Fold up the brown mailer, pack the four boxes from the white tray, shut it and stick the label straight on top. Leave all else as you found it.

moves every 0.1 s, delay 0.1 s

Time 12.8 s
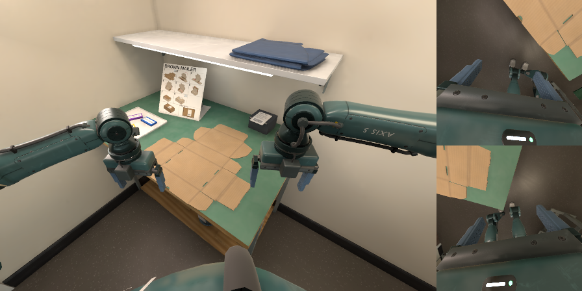C541 R538594318500600499600499491110e606540289 L445608328500600500600500490110e383560284 E506541

B507541470
B507541471
B507541471
B507540471
B507540471
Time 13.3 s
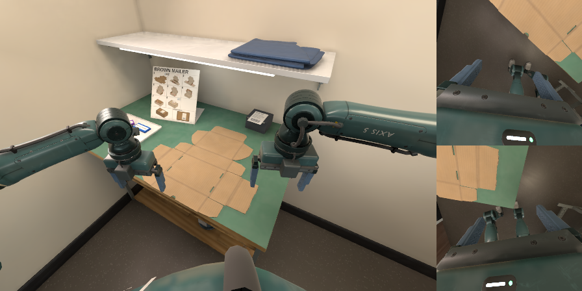C541 R538594318500600499600500491110e606540289 L445608328500600500600500490110e383560284 E506541

B506540471
B506539472
B506538472
B507538473
B506538473
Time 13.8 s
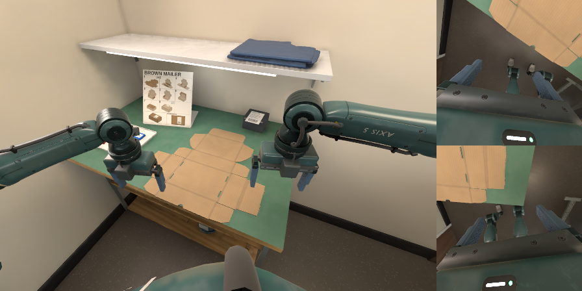C541 R538594318500600499600499491110e605540289 L445608328500600500600500490110e382560286 E506541

B506537474
B506536474
B506536474
B506535474
B505534475
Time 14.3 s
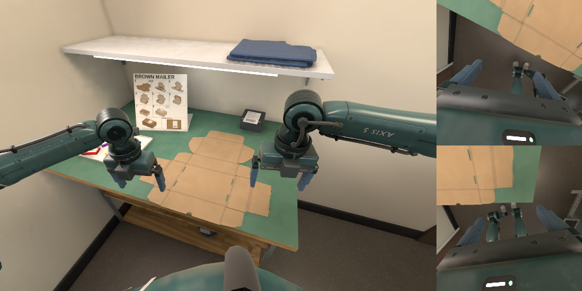C541 R538594318500600499600500491110e605540289 L445608327500600500600500490110e382560286 E506541

B505534476
B505533476
B505532477
B505531478
B505531478
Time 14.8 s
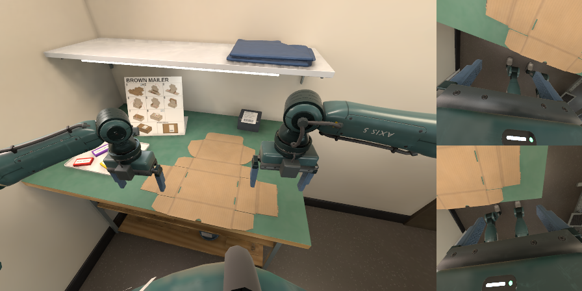C541 R538594318501600499600499491110e606540289 L445608328500600500600500490110e384560284 E506541

B505530479
B505529479
B505528480
B504526481
B504525482
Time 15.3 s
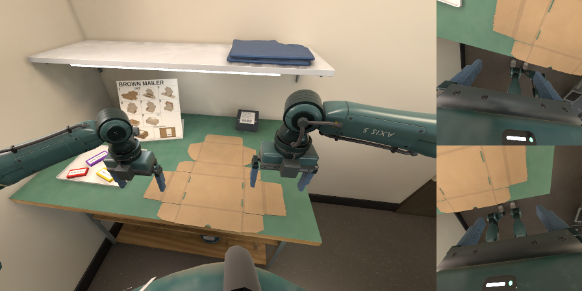C541 R538594318500600499600499491110e606540289 L445608328500600500600500490110e383560284 E506541

B504525482
B504524483
B503523484
B503522484
B503521484
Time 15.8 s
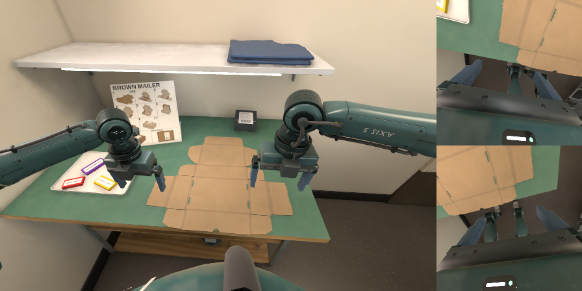C541 R538594318501600499600499491110e606540289 L445608327500600500600500490110e383560284 E506541

B503520486
B503519487
B503517488
B502516488
B502515489
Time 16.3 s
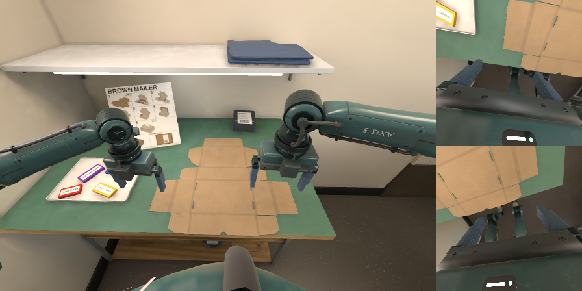C541 R538594318501600499600499491110e606540289 L445608328500600500600500490110e384560284 E506541

B502514490
B502513491
B502512491
B502511492
B501510493
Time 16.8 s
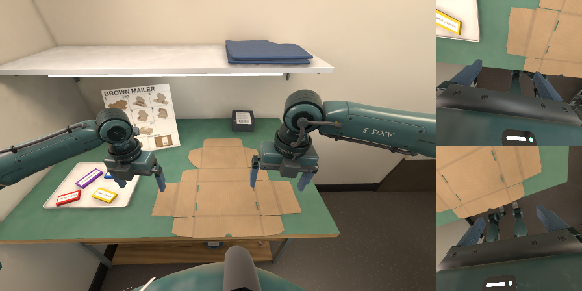C541 R538594318500600499600499491110e606540289 L445608328500600500600500490110e383560284 E506541

B501508494
B501507495
B501506496
B501504497
B500503498
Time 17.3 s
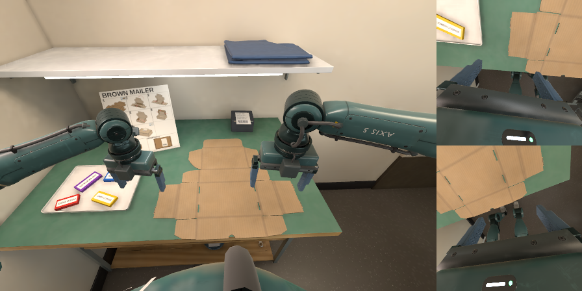C541 R538594318500600499600499491110e606540289 L445608328500600500600500490110e383560284 E506541

hold
B500501499
hold
hold
hold
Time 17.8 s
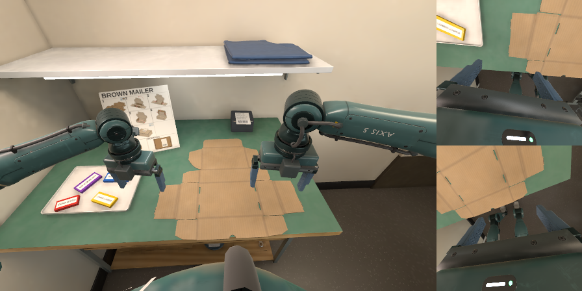C541 R538594318501600499600499491110e606540289 L445608328500600500600500490110e383560284 E506541

hold
E507505
E527519
E554536
E571548
E567545
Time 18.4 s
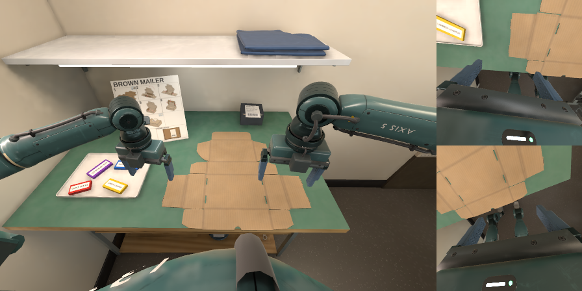C544 R546592315500600499598499482110e611539280 L454607333500600500598500482110e389559295 E511544

hold
hold
hold
hold
hold
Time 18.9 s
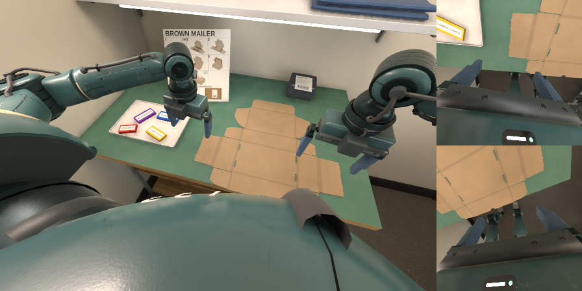C553 R564589305500600499592499460110e620536255 L479604343500600500591500459110e407556321 E524553

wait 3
R498500500500501501500
R494501500500502503500
R489502500499504507500
R483503500498507510500e501503499
R478502500498509513500e501499499
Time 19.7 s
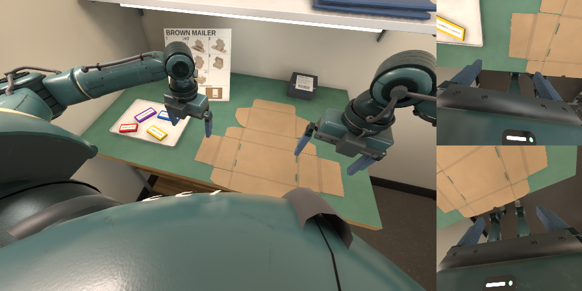C553 R562590304495600499590504457110e620537255 L479604343500600500591500459110e407556321 E524553

R473501500498512516500e501502498
R469499501496514519500e502505497
R465496503494517522500e501507498
R463492505493520524500e501506498
R461487508491523526500e501506498
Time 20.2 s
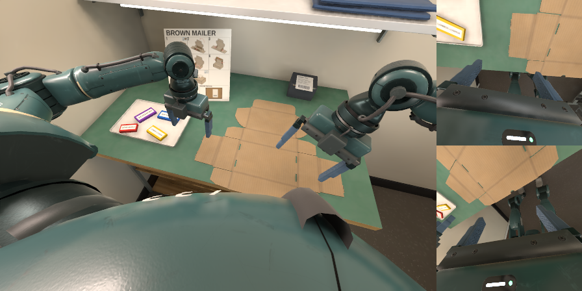C553 R547590305465594497573526436110e620539255 L479604343500600500591500459110e407556321 E524553

R462482512489526528500e501509497
R464477517486529531500e501508497
R469473523483531533500e501508497
R476469530481533534500e501510496
R485466537478536535500e501509496
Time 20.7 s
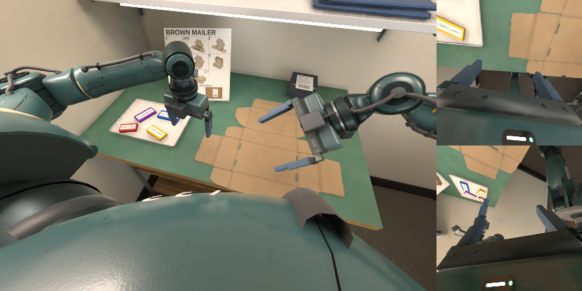C553 R528579312423564507516531406110e621542254 L479603343500600500591500459110e407555321 E524553

R496468543475537536500e501509496
R508472549473538537500e501512495
R521478553472539537500e501511495
R534487553470540538500
R546498552470540538500
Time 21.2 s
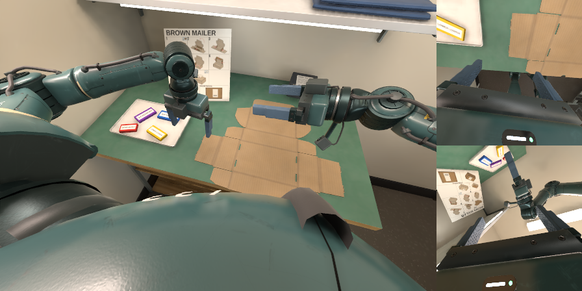C553 R527564336414520548448473419110e621547252 L479604343500600500591500459110e407556321 E524553

R557507549470541539500
R566513544470542541500
R573516539471543544500
R577518531473544547500
R577525521474544548500
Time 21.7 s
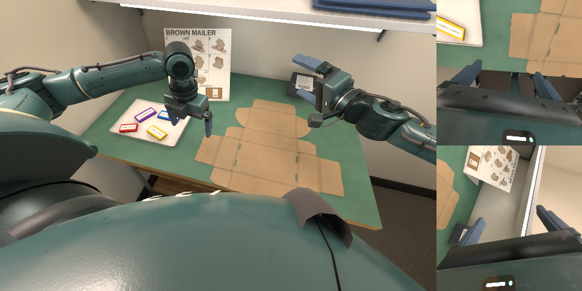C553 R558567361459511591463407495110e621552249 L479604343500600500591500459110e407556321 E524553

R572533508476543547500
R565540496478542544500
R555544486478540541500
R545545478479538538500
R534545471480536535500
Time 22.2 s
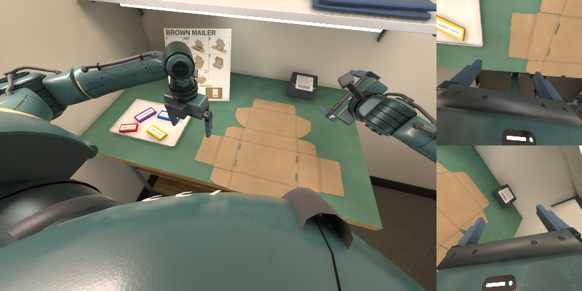C553 R594585364512543589555422530110e620560248 L479604343500600500591500459110e407556321 E524553

R524542467481534531500
R516537466482531527500
R509531467483527523500
R504526469484523520500
R501520473486520516500
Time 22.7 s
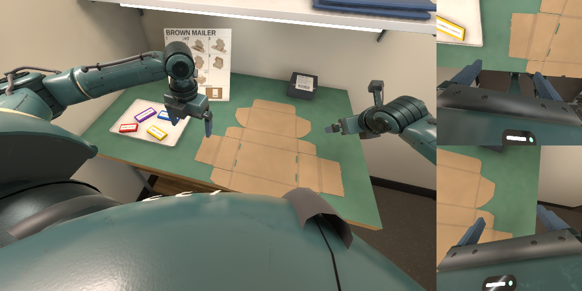C553 R606606347522580556596473501110e618565246 L479604343500600500591500459110e407556321 E524553

R499516476488517513500
R498512481491513510500
R499507486493509508500
R499505491495505505500
R499502496498502502500
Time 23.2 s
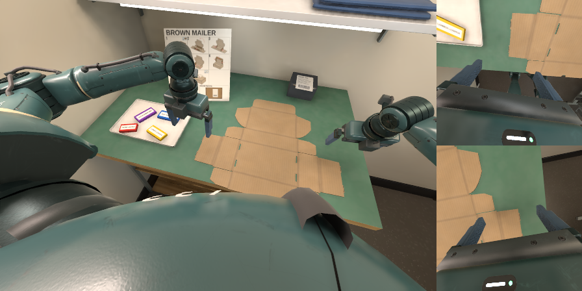C553 R606614335513594533597495475110e618567246 L479604343500600500591500459110e407556321 E524553

hold
hold
L503501500500500500494
L518506503503499499500
L535512505505497498493
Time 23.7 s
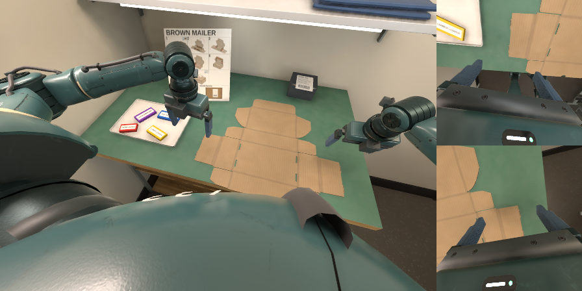C553 R605615334513594532597495474110e618567246 L480604343500600500591500459105e407556322 E524553

L544515506506497498500
L545515506507497498493
L544514506507497497500
L544514506507497497494
L544514506507497497500
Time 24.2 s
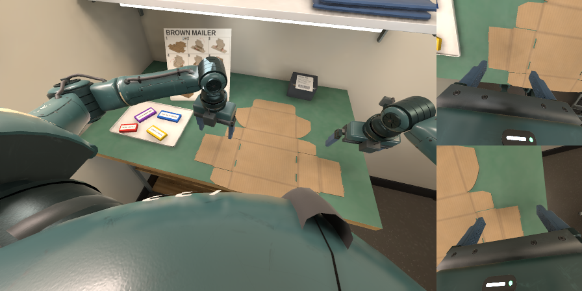C553 R605615335513594532597495474110e618567246 L503612346504599512594500465086e429565328 E524553

L545514506507497497494
L544514506507497497500
L544514506507497497493e539506501
L544514506507497498500
L541513506507497498500
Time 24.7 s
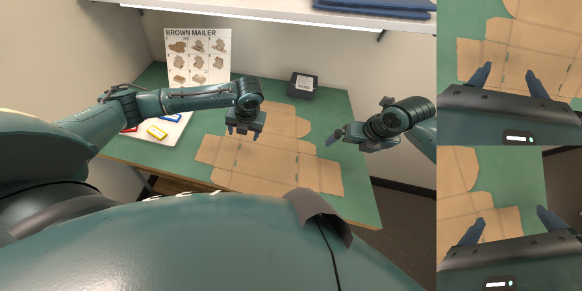C553 R605615335513594532597495475110e618567245 L524619349507597523595500470072e445570329 E524553

L526509503504498498500
L508503501
L500500501
hold
R500501500500500500486 L500502500
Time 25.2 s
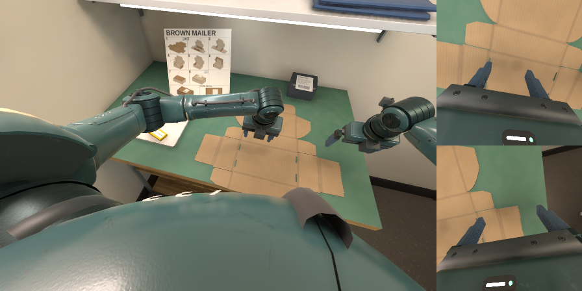C553 R605615335513594532597495475110e618567245 L536623350508595529596500472072e456571328 E524553

R500504504 L503514499
R498507508500500500477 L505526499500499500500
R498508510 L504529499
R498508510500500500481 L501525500
R498508510 L500524500
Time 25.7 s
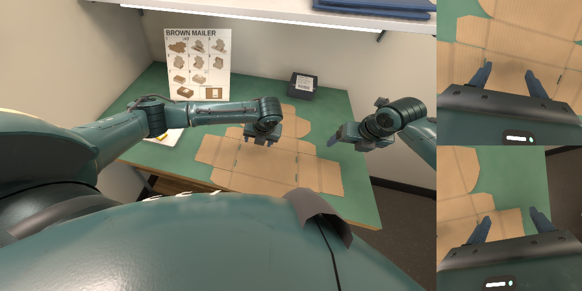C553 R605618338513594531597495474077e615568249 L537633350508595529596500473072e458576326 E524553

R498509510500500500482 L500522500
R498509510 L500514500
R498508510500500500481
R498508509
R498508509500501499481
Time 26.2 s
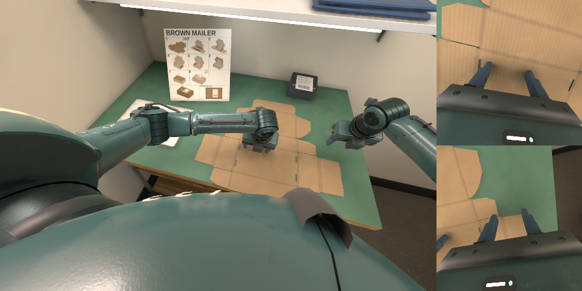C553 R604622343513594531597495474042e611570253 L537640350508595529596500473072e458578324 E524553

R498508510 L500500500
R498508510501500500481
R498508510
R498509509500500500482
R498513510
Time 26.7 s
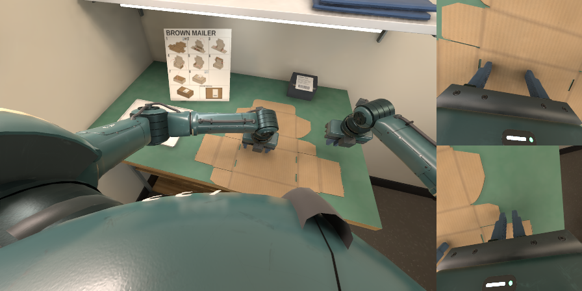C553 R603627348514594531596495474012e608571257 L537640350508595529596500473072e458578324 E524553

R499519509
R499521505
R500520501
R500512500
R500504500
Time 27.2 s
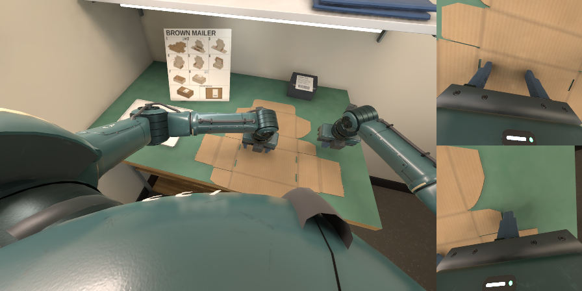C553 R602636351514594531596495474000e603574261 L537640350508595529596500473072e458578324 E524553

hold
hold
hold
L500503500
L500506500
L500507500
